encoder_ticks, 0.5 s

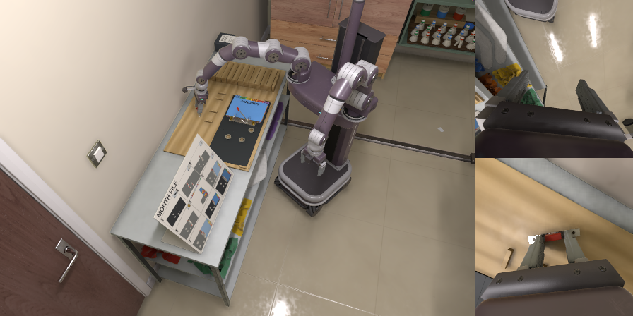R joints 38 64 2 69 8 32 158, 518 -533 29, 23 -9 -97, -38 -92 0, 41. L joints 7 10 38 99 0 33 -7, 403 228 113, 0 0 -100, 0 100 0, 94. Torso joints 685. Base. Camera 1205 740 1482, -34 -47 -81, -75 66 -6
2486,2775,2067,2833,2134,2411,3846,41,2124,2160,2479,3180,2047,2422,1973,94,685,0,0,2048

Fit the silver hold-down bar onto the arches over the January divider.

2485,2776,2067,2832,2135,2411,3851,0,2124,2160,2479,3179,2047,2422,1973,94,685,0,0,2048
